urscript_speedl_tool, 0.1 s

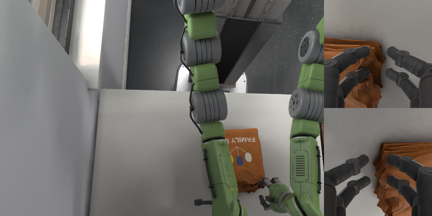R 203 1104 -43, 7 98 16, -3 -16 99, 24, tips 19 -20 147, 18 20 147, -18 20 146, -18 -20 146. L 381 1109 -32, -7 98 16, 3 16 -99, 23, tips 19 20 147, 18 -19 146, -18 -20 146, -18 20 146. Base. Camera 1203, 0 97 25, 100 0 0

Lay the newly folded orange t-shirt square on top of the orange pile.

speedl(in_tool([-0.003, -0.033, -0.022, 0.18, 0.01, 0.01]), a=5) # right
rq_move(206) # right
set_thumb([0.000, 0.000, 0.000]) # right
set_index([0.000, 0.000, 0.000]) # right
set_middle([0.000, 0.000, 0.000]) # right
set_ring([0.000, 0.000, 0.000]) # right
speedl(in_tool([0.003, 0.034, -0.021, -0.18, -0.01, 0.01]), a=5) # left
rq_move(207) # left
set_thumb([0.000, 0.000, 0.000]) # left
set_index([0.000, 0.000, 0.000]) # left
set_middle([0.000, 0.000, 0.000]) # left
set_ring([0.000, 0.000, 0.000]) # left
set_base([0.000, 0.000, 0.00])
